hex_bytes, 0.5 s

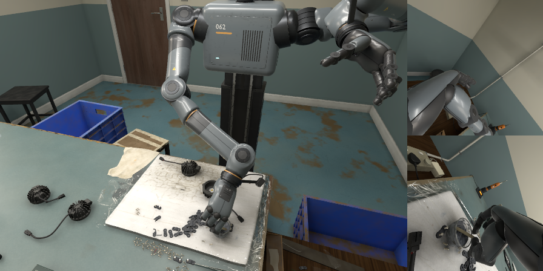R 12 610 427, -46 88 -4, -22 -16 -96, 0, tips 17 33 107, 25 55 109, 6 44 65, -13 42 58. L 297 165 450, -67 32 -67, -74 -23 63, 96, tips 17 13 122, 29 -106 123, 6 -107 125, -18 -107 121. Camera 645, -1 56 83, 100 1 0

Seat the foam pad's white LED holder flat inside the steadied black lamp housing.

800800800800800800F108008047FF80782A8008007FC85E8027EC853800800800800800800000800800800800800800800800800800800800
